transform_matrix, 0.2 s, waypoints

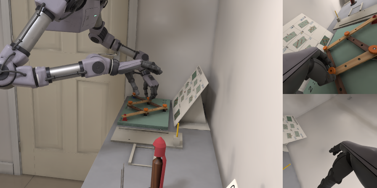R 351 -149 346, 70 8 -71, 60 48 64, 96, tips 15 -12 123, 26 105 124, 5 106 125, -16 106 122, -40 102 103. L 318 500 65, -1 1 -100, -77 64 1, 19, tips 15 -29 125, 22 -64 125, 5 -62 124, -12 -43 56, -28 -40 51. Base. Camera 444 -1348 690, -9 95 -31, 99 11 6
right matrix: -0.389 0.595 0.703 0.351 0.874 0.480 0.077 -0.149 -0.292 0.644 -0.707 0.346; gripper: 0.096; thumb: 0.015 -0.012 0.123; index: 0.026 0.105 0.124; middle: 0.005 0.106 0.125; ring: -0.016 0.106 0.122; little: -0.040 0.102 0.103
left matrix: -0.643 -0.766 -0.006 0.318 -0.766 0.643 0.008 0.500 -0.002 0.009 -1.000 0.065; gripper: 0.019; thumb: 0.015 -0.029 0.125; index: 0.022 -0.064 0.125; middle: 0.005 -0.062 0.124; ring: -0.012 -0.043 0.056; little: -0.028 -0.040 0.051
base: 0.000 0.000 0.000

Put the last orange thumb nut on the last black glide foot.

right matrix: -0.390 0.596 0.702 0.351 0.873 0.481 0.077 -0.149 -0.291 0.644 -0.708 0.346
left matrix: -0.919 -0.394 -0.006 0.319 -0.394 0.919 -0.001 0.498 0.006 0.002 -1.000 0.064; gripper: 0.004; thumb: 0.016 -0.040 0.122; index: 0.022 -0.059 0.124; middle: 0.005 -0.058 0.123
